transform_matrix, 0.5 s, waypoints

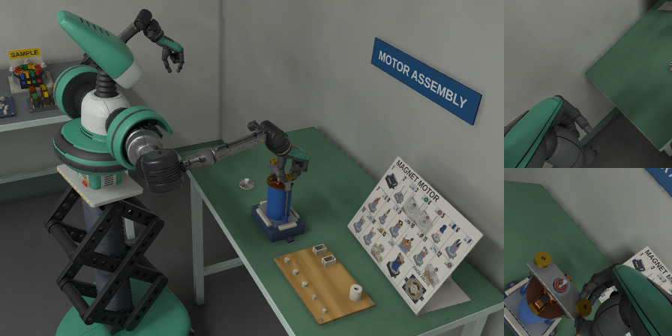R 376 -527 233, 0 -1 -100, 100 2 0, 22, tips 15 25 124, 24 62 126, 7 62 126, -10 40 66, -22 39 59. L 411 183 338, -1 0 -100, -91 42 1, 8, tips 15 -31 124, 15 -63 126, 7 -44 74, -10 -40 66, -22 -39 59. Base. Camera -631 -1512 1161, 55 64 -54, 77 -64 3
right matrix: -0.018 1.000 -0.002 0.376 1.000 0.018 -0.006 -0.527 -0.006 -0.002 -1.000 0.233; gripper: 0.022; thumb: 0.015 0.025 0.124; index: 0.024 0.062 0.126; middle: 0.007 0.062 0.126; ring: -0.010 0.040 0.066; little: -0.022 0.039 0.059
left matrix: -0.416 -0.910 -0.009 0.411 -0.910 0.416 0.003 0.183 0.001 0.009 -1.000 0.338; gripper: 0.008; thumb: 0.015 -0.031 0.124; index: 0.015 -0.063 0.126; middle: 0.007 -0.044 0.074; ring: -0.010 -0.040 0.066; little: -0.022 -0.039 0.059
base: 0.000 0.000 0.000

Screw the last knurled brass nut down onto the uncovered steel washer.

right matrix: 0.832 0.555 -0.010 0.375 0.555 -0.832 0.001 -0.526 -0.008 -0.007 -1.000 0.232; gripper: 0.003; thumb: 0.016 0.044 0.119; index: 0.023 0.055 0.123; middle: 0.006 0.054 0.122; ring: -0.010 0.040 0.061; little: -0.020 0.039 0.055
left matrix: -0.416 -0.909 0.000 0.410 -0.909 0.416 -0.007 0.183 0.006 -0.002 -1.000 0.338; gripper: 0.006; index: 0.015 -0.062 0.125; little: -0.021 -0.038 0.058
